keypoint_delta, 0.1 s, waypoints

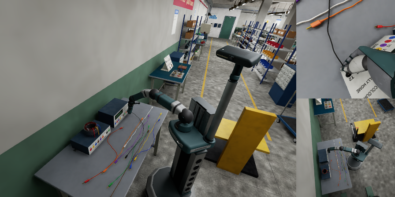R -122 1051 1444, -4 67 74, -26 71 -66, 0, tips 16 44 125, 16 63 125, 6 44 74. Base. Camera 1108, 4 51 86, 100 -8 0

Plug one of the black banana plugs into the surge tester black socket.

R484498507502500500502500500t503529484i505471487m500500497 B500500500
